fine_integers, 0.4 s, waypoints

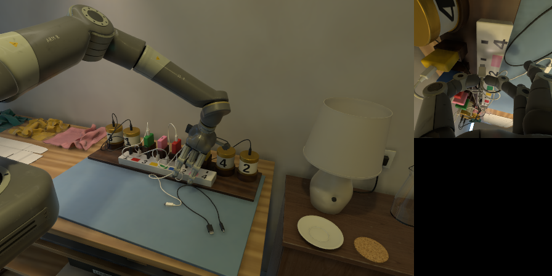R 705 -90 106, 18 34 -92, -98 -1 -20, 9, tips 0 -19 159, 30 94 176, 0 13 161, -30 94 176. Base. Camera -74 -423 627, 84 30 -45, 36 -93 4
70541,-9004,10613,-19907,19028,1510,892,0,-1904,15871,3034,9445,17565,0,1317,16087,-3034,9448,17614,0,0,0

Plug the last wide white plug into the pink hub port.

70585,-10082,10098,-19617,18562,2117,0,0,-1093,15444,3034,9476,17526,0,-85,15287,-3034,9454,17593,-5,0,1
